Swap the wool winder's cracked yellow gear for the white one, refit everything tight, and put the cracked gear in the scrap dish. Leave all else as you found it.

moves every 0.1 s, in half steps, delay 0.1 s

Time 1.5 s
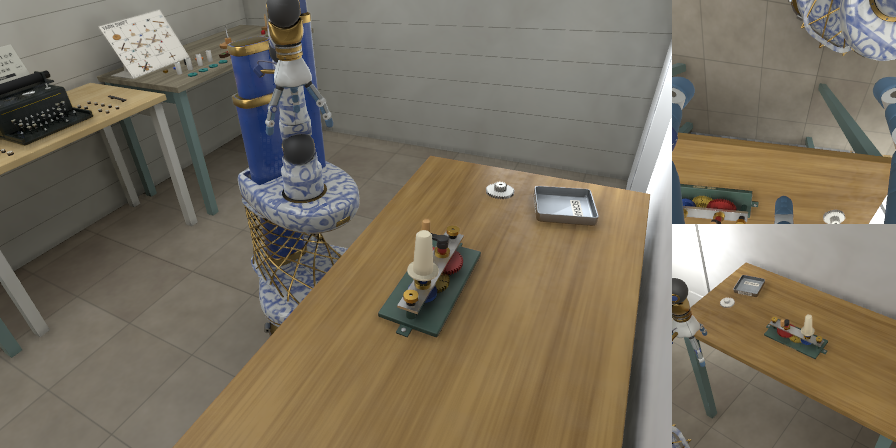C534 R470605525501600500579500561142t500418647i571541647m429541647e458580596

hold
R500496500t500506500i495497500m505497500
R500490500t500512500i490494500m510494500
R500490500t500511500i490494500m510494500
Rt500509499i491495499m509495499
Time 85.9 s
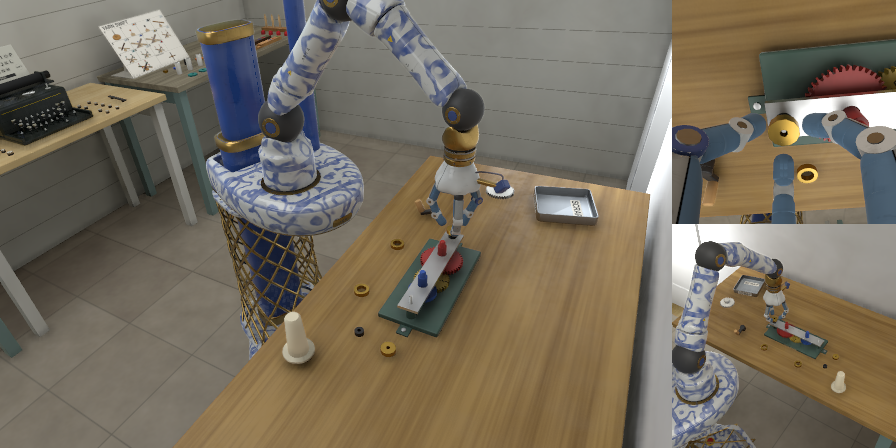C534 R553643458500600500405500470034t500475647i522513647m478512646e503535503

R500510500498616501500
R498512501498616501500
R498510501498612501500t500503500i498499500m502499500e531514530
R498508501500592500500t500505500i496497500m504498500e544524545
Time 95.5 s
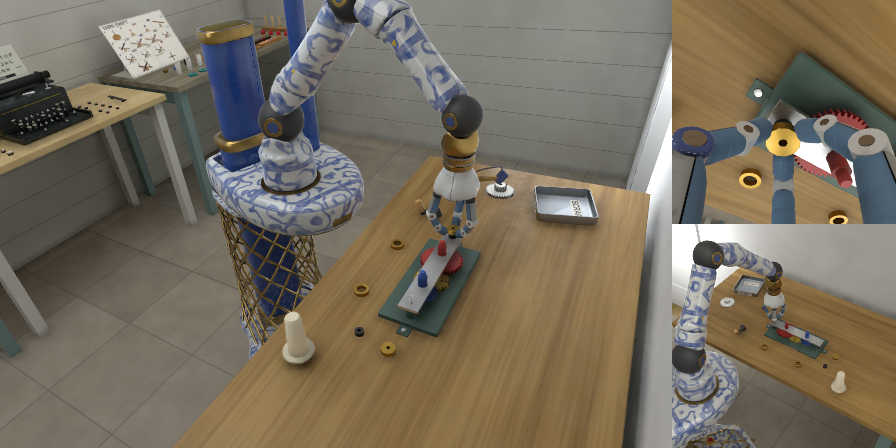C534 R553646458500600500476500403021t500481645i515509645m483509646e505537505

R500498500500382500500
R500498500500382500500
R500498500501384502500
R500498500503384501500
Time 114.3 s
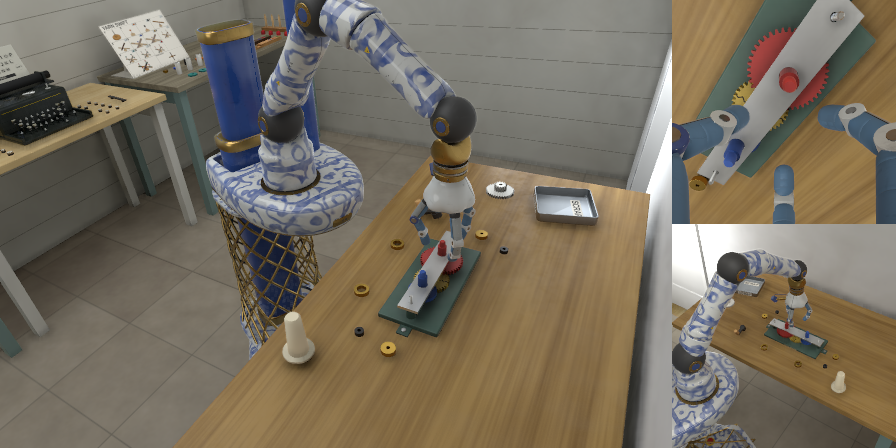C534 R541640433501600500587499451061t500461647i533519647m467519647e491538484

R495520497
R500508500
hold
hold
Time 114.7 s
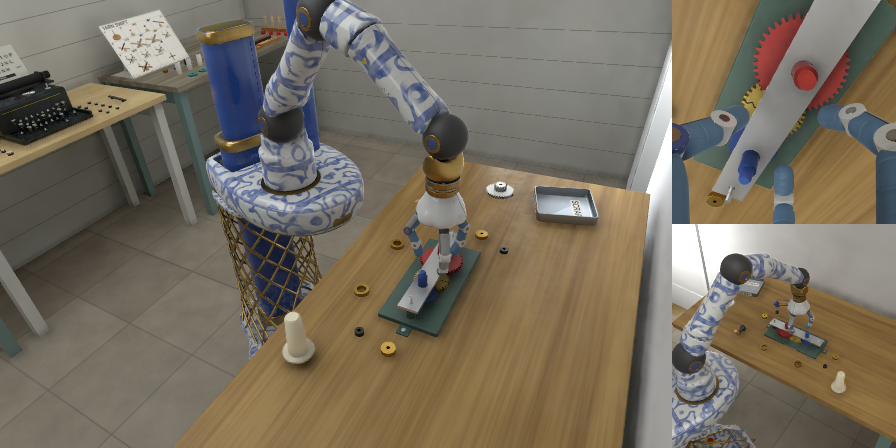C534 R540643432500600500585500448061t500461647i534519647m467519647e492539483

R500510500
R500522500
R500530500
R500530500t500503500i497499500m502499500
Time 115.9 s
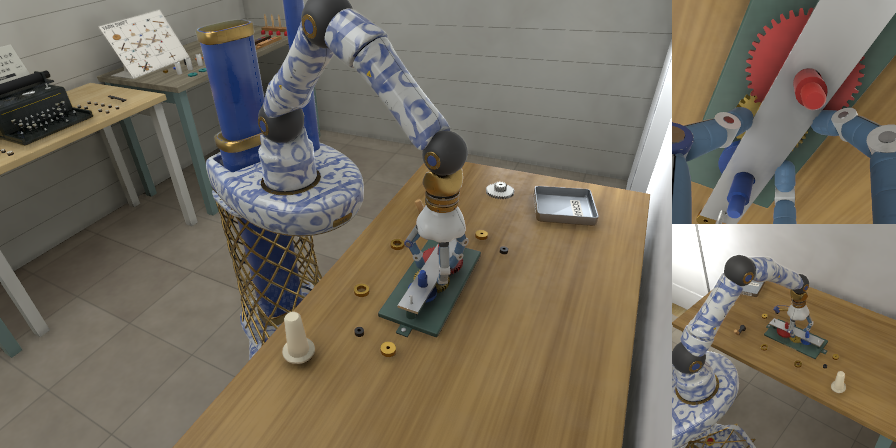C534 R540651432500600500586500448050t500465646i527517646m473517646e494542480

R500488500m503496499
R500480500i498496499m503495499
R500474500
R500468500
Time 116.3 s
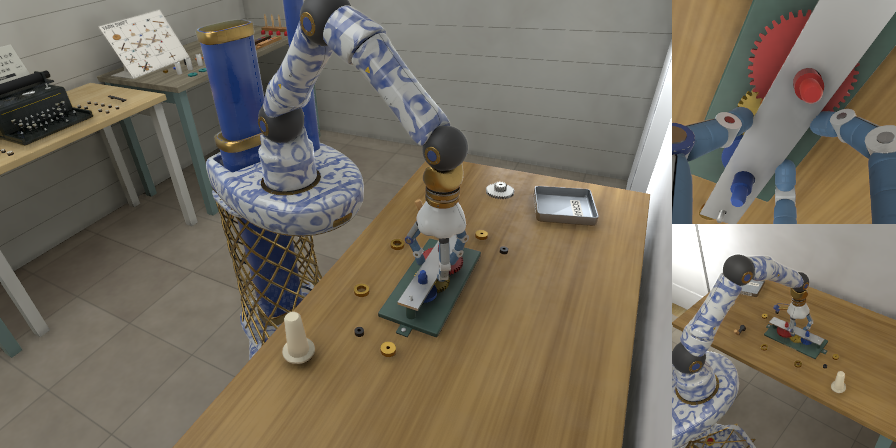C534 R540648432500600500586500448049t500465647i526517646m474517646e494541481

R500466500i499495499m502495499
R500470500
R500474500
R500484500
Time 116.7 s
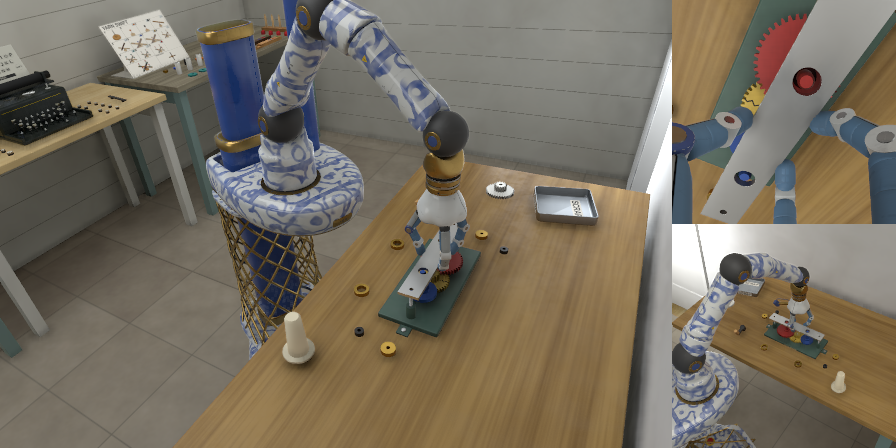C534 R540641432500600500586500448049t500464647i526516646m474517646e492539483

hold
hold
R496490501m501495499
R491482505
R472488517
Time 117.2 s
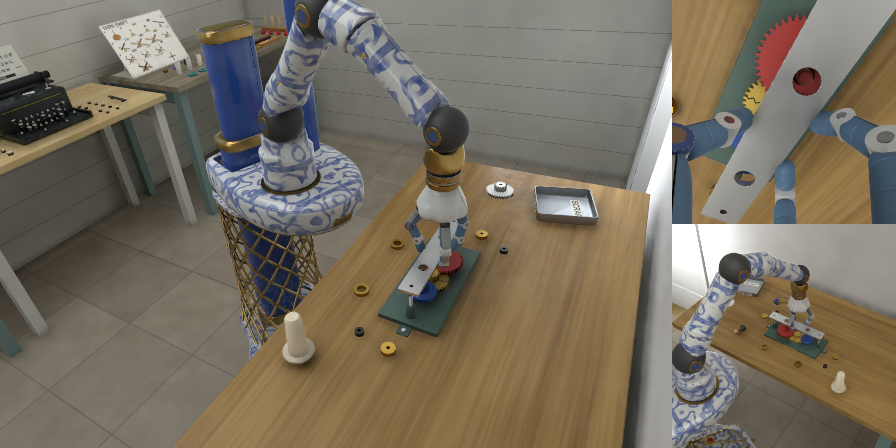C534 R540640432500600500586500448049t500464647i526516646m474516646e491538484

R451502530
R439522538501500502500
R436538541t500507498i500495499m500495499
R436550541
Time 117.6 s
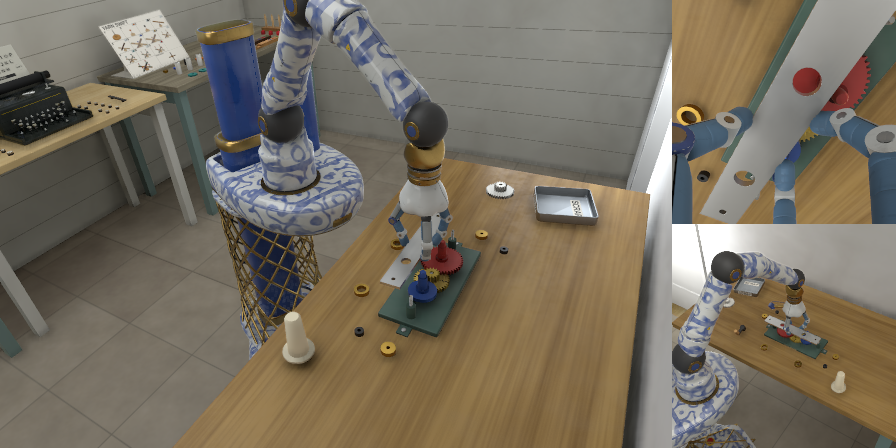C534 R529642439500600500586500448049t500464647i526516646m473516646e485532489

R439554538501500502500
R448552533
R458546526503500501500
R476534516
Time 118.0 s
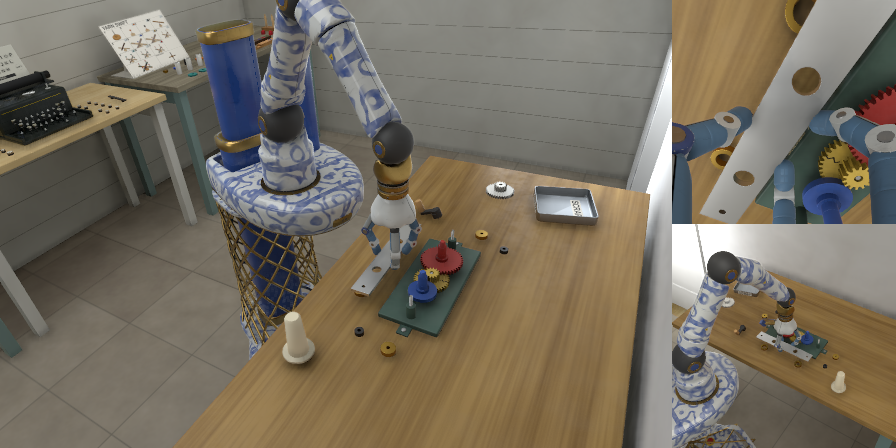C534 R518652446499600500585501448049t500464647i526516646m473516646e483531490

R491524505t500506499i500497500m501496500
R500516500t500502500i500499500m500499500
R500508500t500499500i501500500m499500500
R500502500t500499500i501501500m499501500
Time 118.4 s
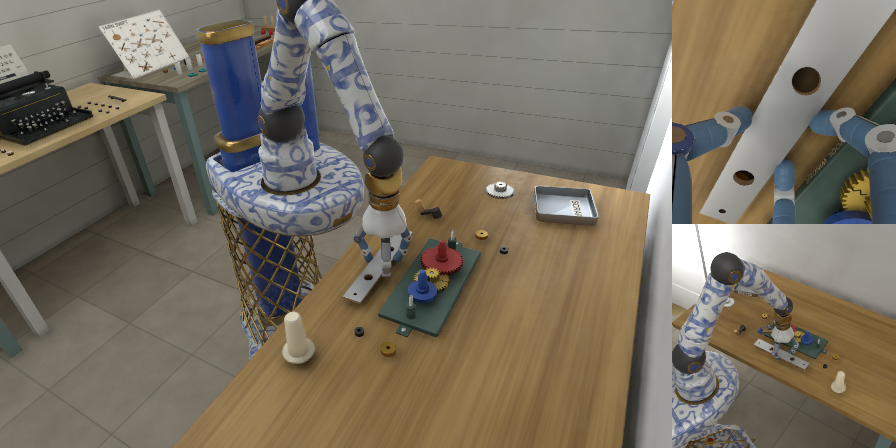C534 R515658448499600501585501448050t500463647i527516646m473516646e483533487

Rt500498500i502501500m498501500
Rt500498500i503501500m497501500
R500500500t500497500i503501500m497501500
Rt500499500i504502500m496502500
R500498500t500501499i504502500
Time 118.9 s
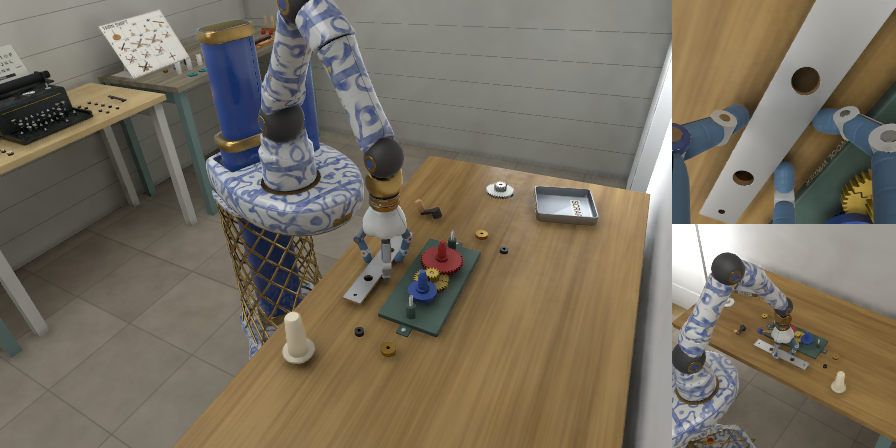C534 R515658448499600501585501448056t500460647i529517646m470518646e484533487

R500488500m497501500
R504476499
R518462498
R538452494t500502500i498499500m502499500
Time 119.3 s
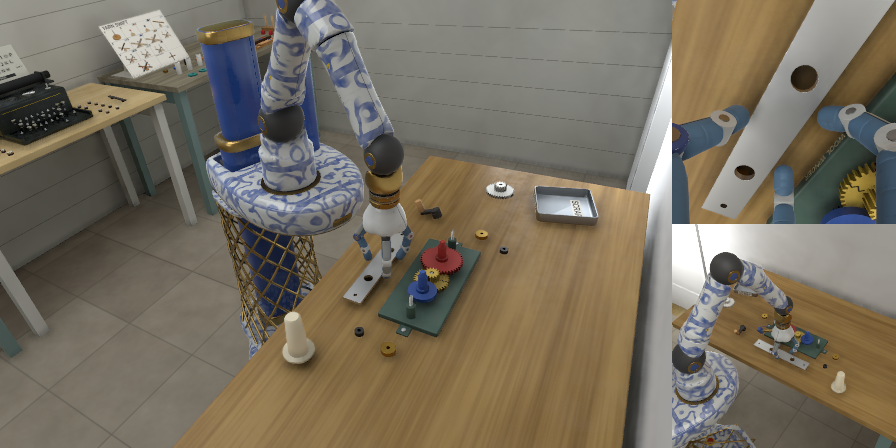C534 R515656447499600501585501448061t500461646i533519646m467519646e483532488

R556448493t500508500i493496500m507496500
R567446491t500512500i490494500m510494500
R572446490497498499500t500512500i490494500m510494500
R574450489t500502500i498499500m503499500
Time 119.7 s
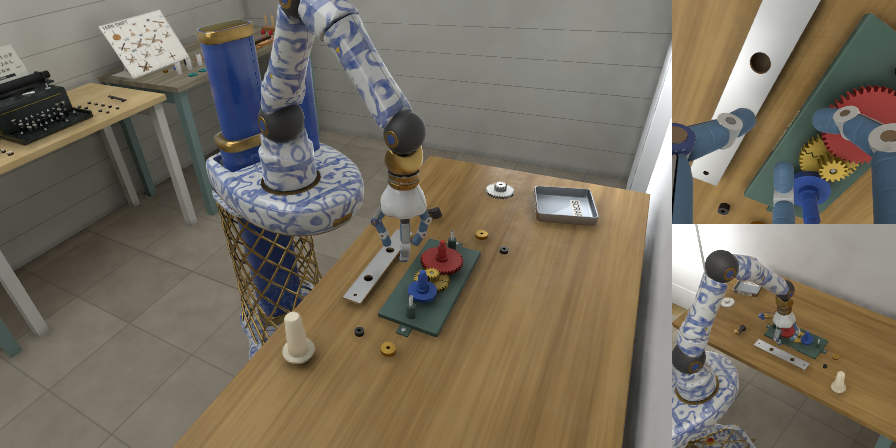C534 R528643446499600501586501448044t500471646i526515646m474515646e485531492

R572464490499500498500t500505499i493496498m507496498
R567478491t500503500i497498500m503498500
R544498494499500498500t500503499i497498499m503498499
R522512497t500500501i501500501m500500501
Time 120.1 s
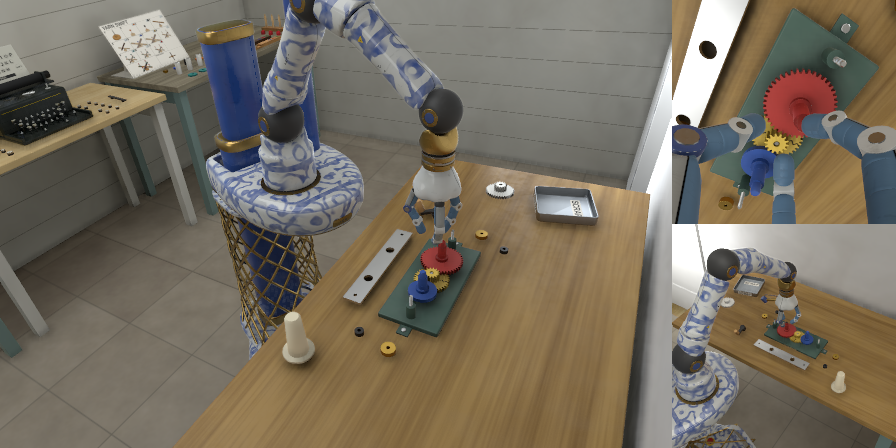C534 R542637444499600500586501449032t500476646i520512646m480512646e489533491

Rt500501500i499499500m501499500
Rt500505499i495497498m506497498
R500500500t500501500i499500500m501500500
Rt500499501i501501501m498501501
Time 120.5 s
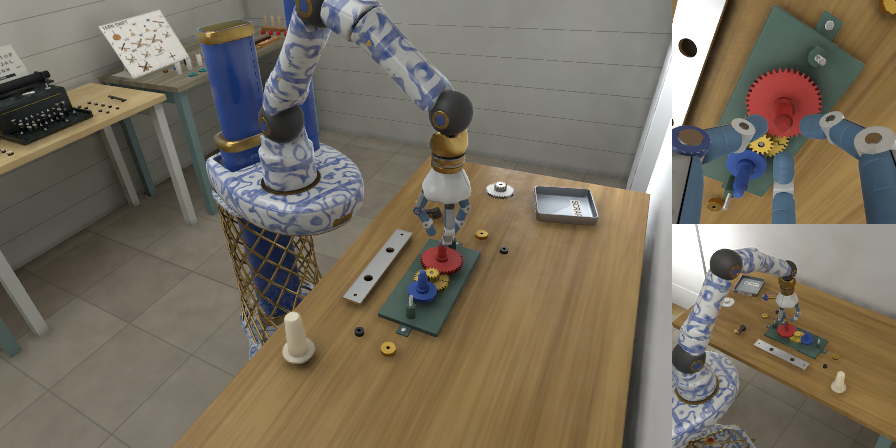C534 R544638444500600500586500449025t500479646i518510645m483510645e491535490

R500504500
R498516501
R498532501
R500542500
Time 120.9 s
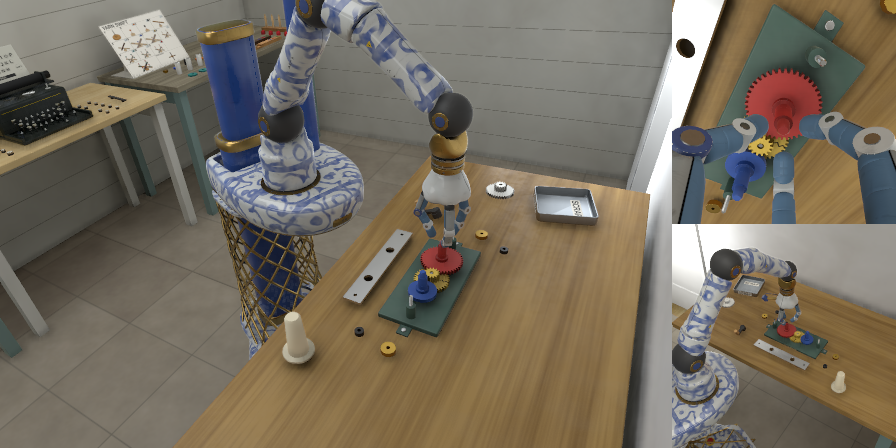C534 R544641444500600500586500449030t500477647i520511646m480511646e492536489

R500544500t500503500i498499500m502499500
R500532500t500506500i496498500m504498500
R500516500m504498500
Rt500501500i500499500m501500500
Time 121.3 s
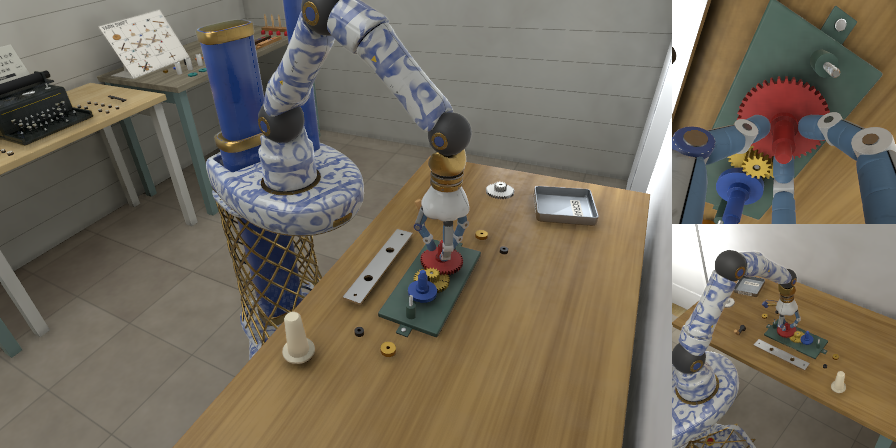C534 R544648444500600500586500449026t500480647i518511646m481511646e494538487

Rt500505498i495497498m506497498
Rt500503500i499499500m502499500
Rt500503500i497498500m503498500
Rt500499500i498499501m498501501
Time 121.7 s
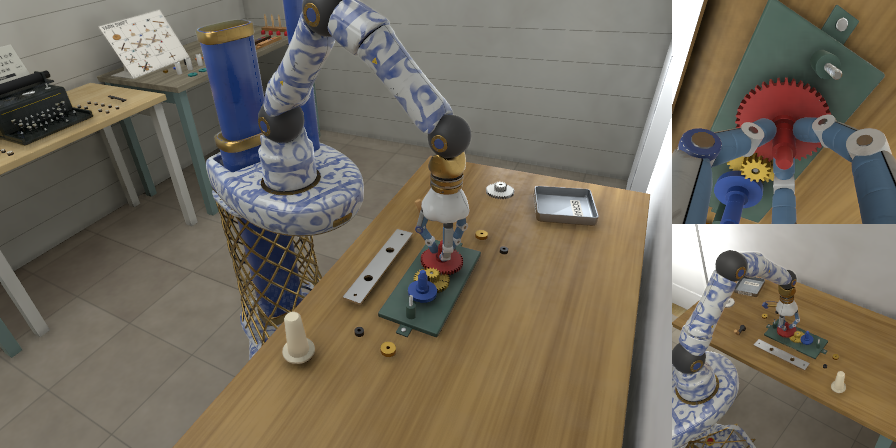C534 R544649444500600500586500449017t500484646i515508646m485509646e495538487

R500500500t500503499i498499499m502498499
Rt500507497i494497496m507496496
hold
Ri494496497m508496496
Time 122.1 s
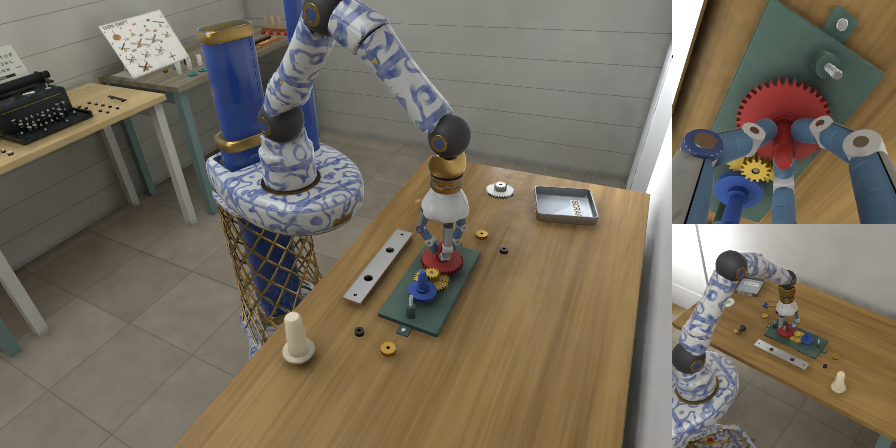C534 R544649444500600500586500449015t500485646i513507645m486508646e495538487

R500494500t500507496i493496496m509495495
R500488500t500508496i492495496m510494495
R500478500
R500470500
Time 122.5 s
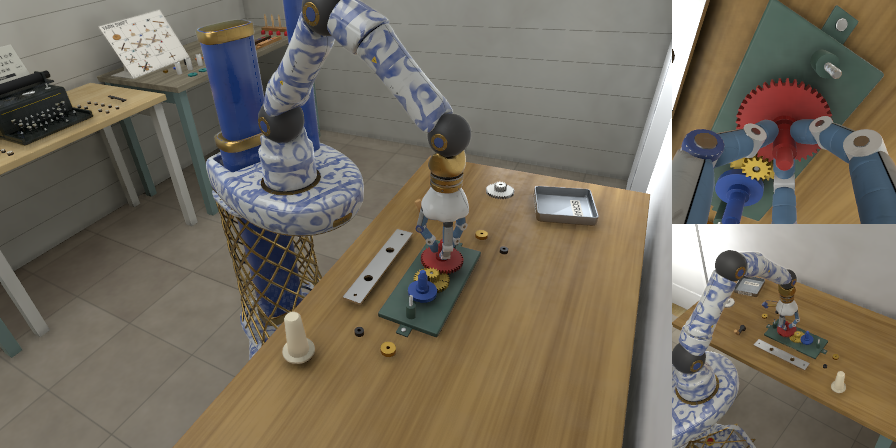C534 R544648444500600500586500449013t500486646i513507645m487508645e494538487

R500466500
R500470500t500509496i490495495m511493494
R500484500t500510495i489494494m513492493
Rt500511495i487493493m514491492
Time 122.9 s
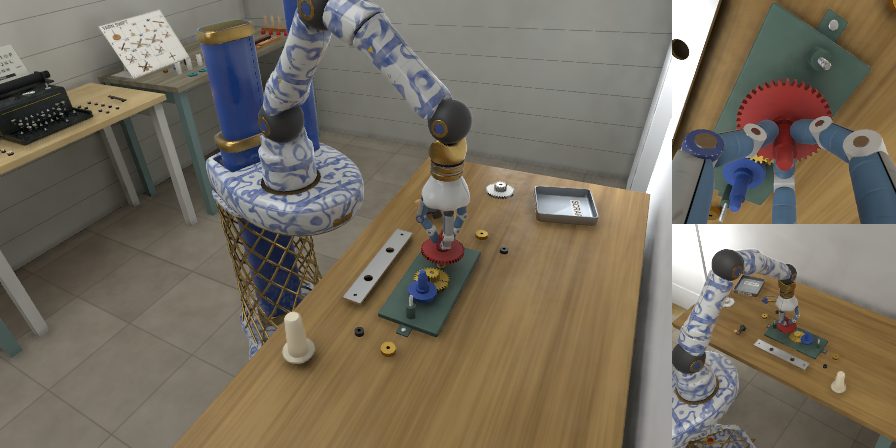C534 R544642444500600500586500449013t500486646i513507645m487508645e492535489

hold
R500498500
R502498499t500511494i488493493m514492492
R508494491
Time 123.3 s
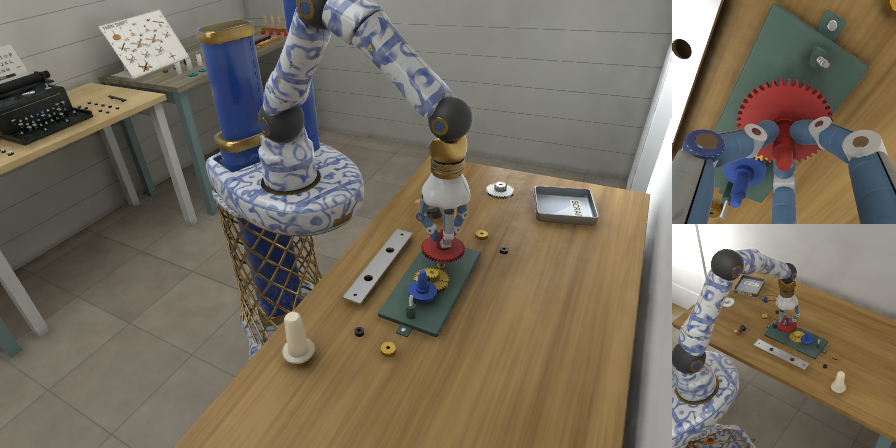C534 R544641444500600500586500449013t500487646i512507645m487508645e492535489

R515494483
R533504464
R550516446498500501500
R559526435
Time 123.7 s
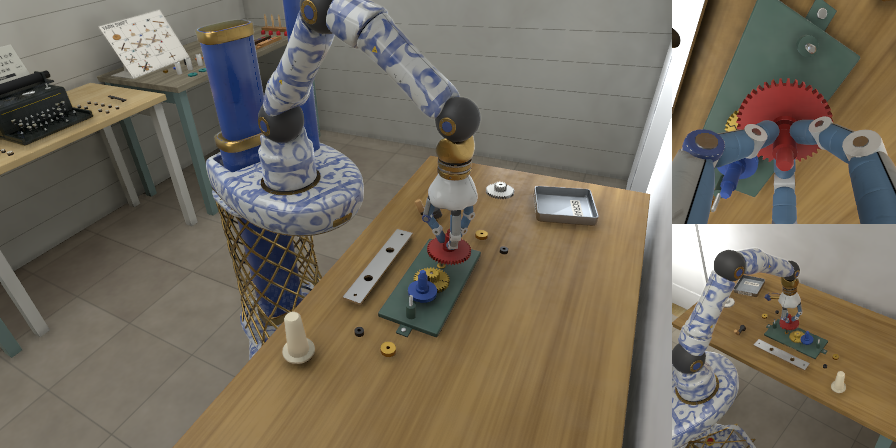C534 R548640440500600500586500449013t500487646i512507645m487508645e495538486

R560532433
R555534436
R546534448497500499500
R526528471
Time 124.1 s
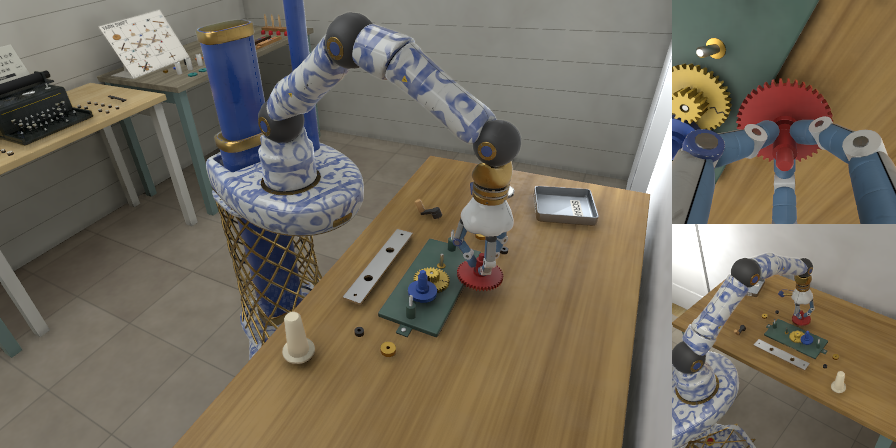C534 R561647426499600500586500449013t500487646i512507645m487508645e505553476

R509522489t500508496i491495495m511493494
R501514497t500503499i497498499m504498499
R500510500t500499500i501500500m499500500
Rt500499500i501501500m499501500
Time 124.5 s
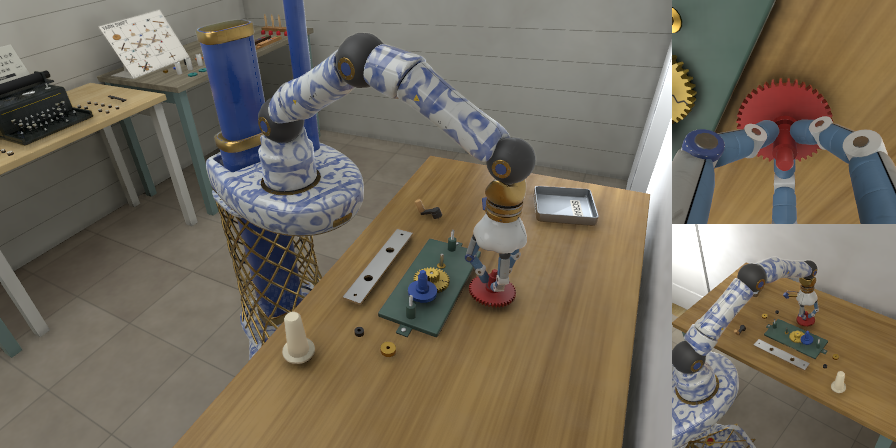C534 R565652422500600499586500449013t500486646i513507645m487508646e509559473

Rt500498499i501501499m499501499
Rt500498500i502501500m498501500
Rt500494500i505503500m495502500
Rt500494501i505503501
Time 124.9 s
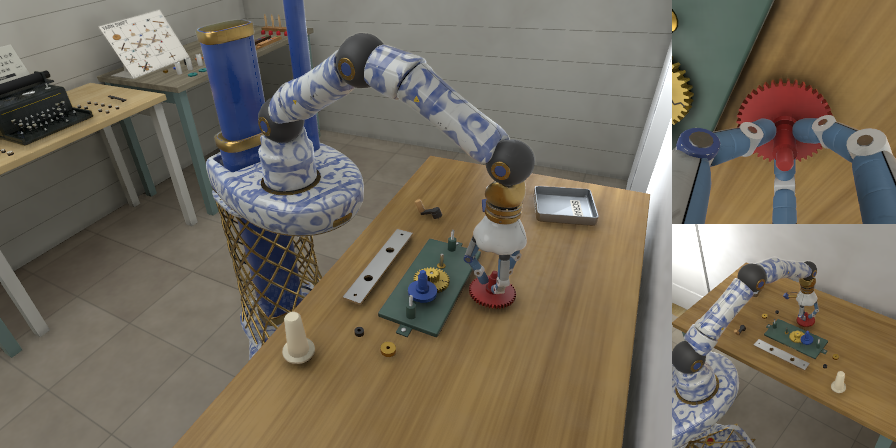C534 R565653422500600499586499449019t500483646i515509645m484510646e509559473

Ri504502501
Rt500497500
R500490500t500498500m499500501
R500476500
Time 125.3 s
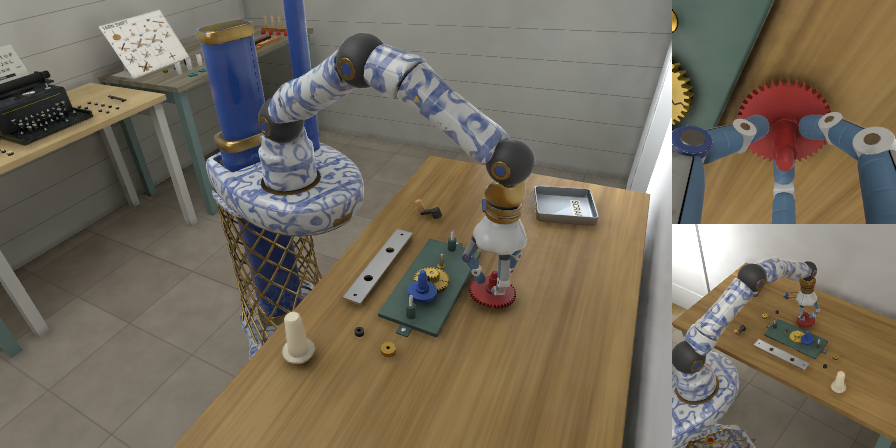C534 R565652422500600499586499449029t500477646i519511646m480511646e508559473

R498462501
R498452501
R477452501i501501501
R446462500
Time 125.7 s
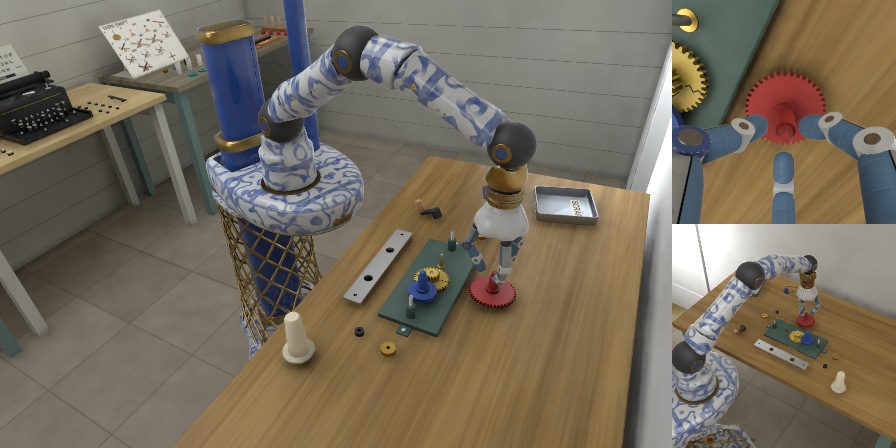C534 R564644423500600498586499449030t500477646i519511646m480511647e507556475

R418470499
R403478497
R399486499503500501500
R403492499
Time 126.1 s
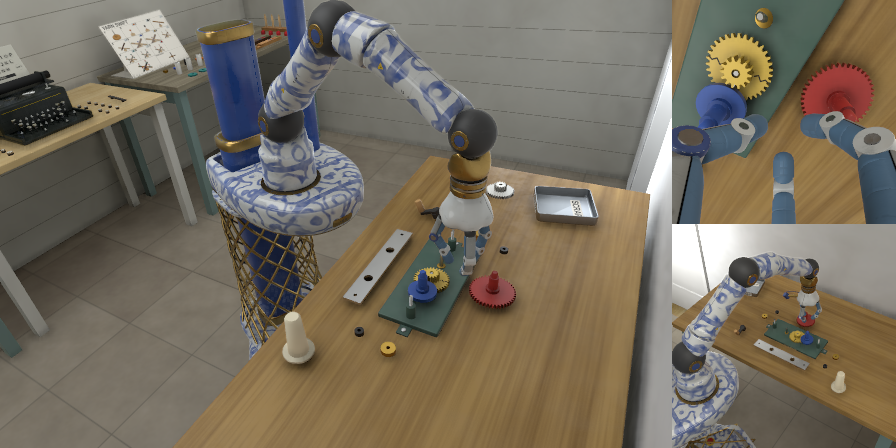C534 R546638422501600498586499449031t500477646i520512647m480511647e497545478

R422498500503500501500
R449502499
R475504500
hold
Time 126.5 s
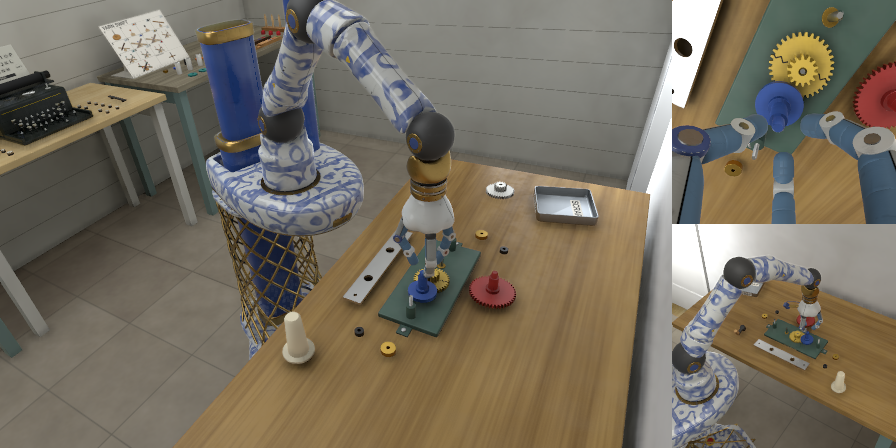C534 R532638422500600499586499449031t500477646i520512647m480511647e488539480

hold
R500516500
R498534501
R498544501
